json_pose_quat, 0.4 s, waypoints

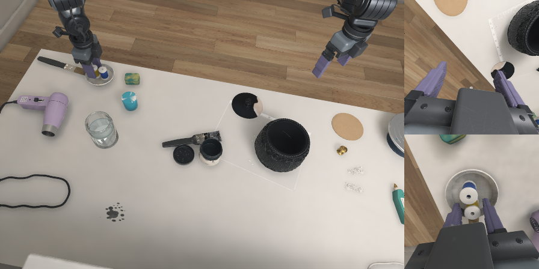R -78 -614 37, 0 0 -100, 76 -65 0, 42. L 391 -20 219, 0 0 -100, 0 -100 0, 94. Base. Camera 659 -674 799, -38 30 -88, 51 86 8
{"right": {"position": [-0.078, -0.614, 0.037], "rotation": [0.000, -0.907, -0.421, -0.002], "gripper": 0.042}, "left": {"position": [0.391, -0.020, 0.219], "rotation": [0.001, 1.000, 0.000, 0.001], "gripper": 0.094}, "base": [0.000, 0.000, 0.000]}

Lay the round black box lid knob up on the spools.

{"right": {"position": [-0.046, -0.580, 0.086], "rotation": [0.000, -0.907, -0.420, -0.002], "gripper": 0.050}, "left": {"position": [0.391, -0.021, 0.220]}}
